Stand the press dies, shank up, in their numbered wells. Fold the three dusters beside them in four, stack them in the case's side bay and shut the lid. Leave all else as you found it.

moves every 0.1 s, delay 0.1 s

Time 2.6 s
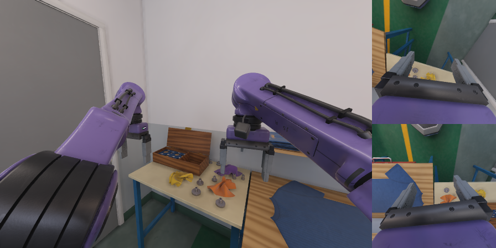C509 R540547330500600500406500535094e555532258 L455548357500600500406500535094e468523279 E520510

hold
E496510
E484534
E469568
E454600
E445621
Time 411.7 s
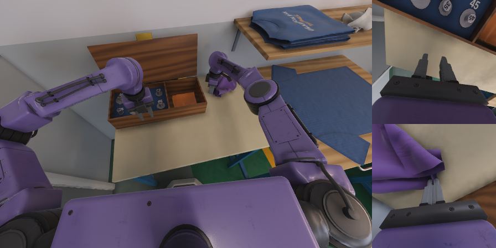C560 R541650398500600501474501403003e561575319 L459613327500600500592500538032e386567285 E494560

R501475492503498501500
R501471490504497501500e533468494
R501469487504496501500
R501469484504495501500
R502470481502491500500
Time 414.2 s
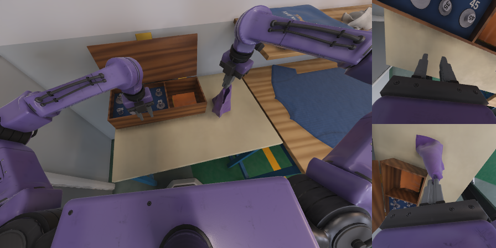C560 R543593352497600507570507429003e607537293 L458612327500600500592500538032e386567285 E494560

R496480479498480498500
R496480479498480499500
R497480478498480499500
R497480478498480499500
R496481479498480498500
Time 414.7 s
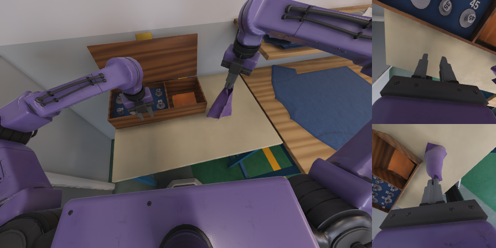C560 R541584343498600504589504454003e608534290 L459612327500600500592500538032e386567285 E494560

R494481479498480498500
R493482480498480498500e499497499
R493483480498480499500
R492485481498480499500
R491487481499480499500
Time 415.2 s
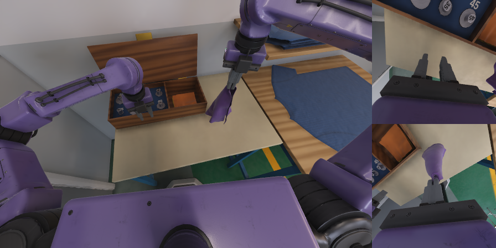C560 R539576333500600501599500484003e609533288 L459612327500600500592500538032e386567285 E494560

R490488482499479500500
R488489483500479500500
R488489484500480500500
R487490484500480500500
R486490484499480500500
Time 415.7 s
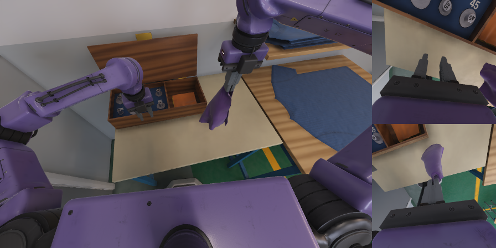C560 R534571326500600500599500516003e607531287 L459612327500600500592500538032e386567285 E494560

R486491484499480500500
R486492484500480500500
R486492485500481500500
R488493486500484500500
R491494490500488500500
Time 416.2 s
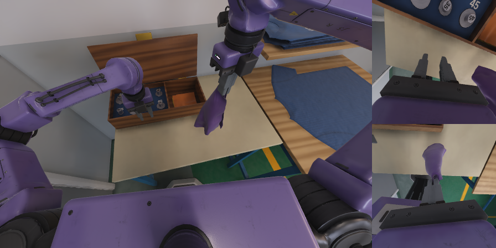C560 R527567318500600500589499545003e604528289 L459612327500600500592500538032e386567285 E494560

R494497493500492500500
R497498497
R499499499499498501500
hold
hold
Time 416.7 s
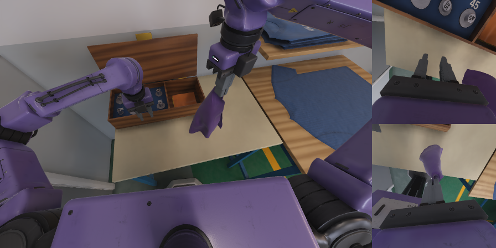C560 R525565316500600500584500554003e603527289 L459612327500600500592500538032e386567285 E494560

hold
hold
hold
hold
hold
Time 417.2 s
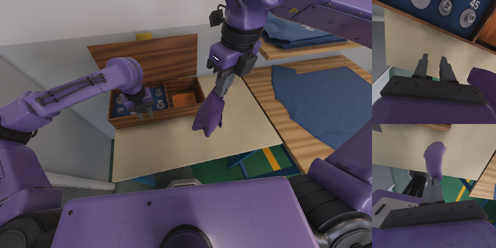C560 R525565316500600499584501554003e603528289 L459612327500600500592500538032e386567285 E494560

hold
hold
hold
hold
hold
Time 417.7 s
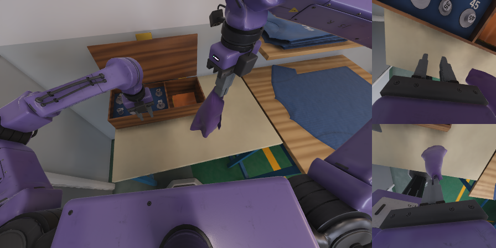C560 R525565316500600499584501554003e603528289 L459612327500600500592500538032e386567285 E494560

hold
hold
hold
hold
hold
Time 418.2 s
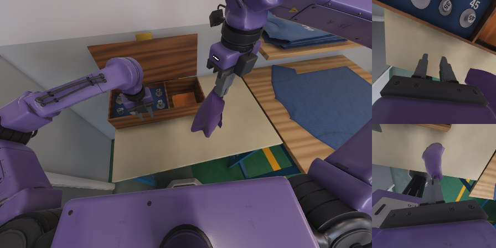C560 R525565316500600499584501554003e603528289 L459612327500600500592500538032e386567285 E494560

hold
hold
hold
hold
hold
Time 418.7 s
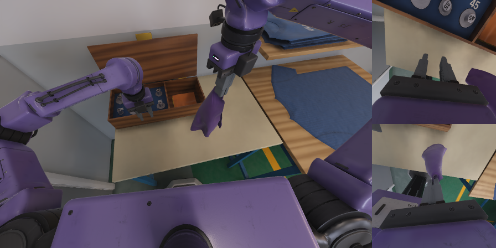C560 R525565316500600499584501554003e603528289 L459612327500600500592500538032e386567285 E494560

hold
hold
hold
hold
hold
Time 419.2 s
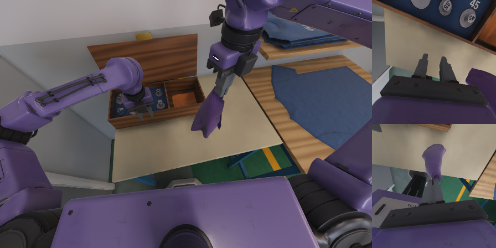C560 R525565316500600499584501554003e603528289 L459612327500600500592500538032e386567285 E494560

hold
hold
hold
hold
hold
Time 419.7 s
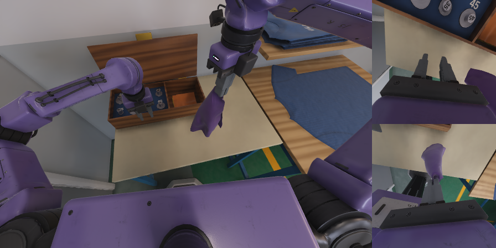C560 R525565316500600499584501554003e603528289 L459612327500600500592500538032e386567285 E494560

hold
hold
hold
hold
hold
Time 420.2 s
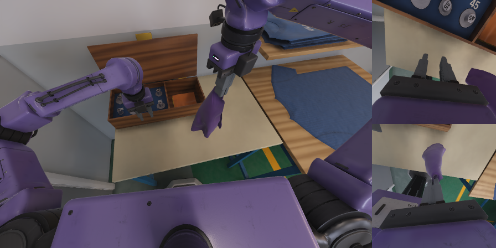C560 R525565316500600499584501554003e603528289 L459612327500600500592500538032e386567285 E494560

hold
hold
hold
R500500500500502500500
R500499501500506500500
R500498502501512499500
